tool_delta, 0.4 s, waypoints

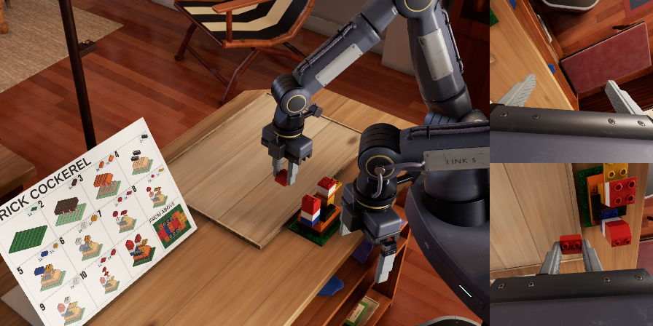R 99 943 1101, -1 100 0, 73 1 -69, 31. L 215 817 751, 0 100 0, 38 0 -92, 110. Base. Camera 1084, 1 64 77, 100 -1 0

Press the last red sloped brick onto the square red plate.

R558564473499501490469 L500500500500500500500 B500500500
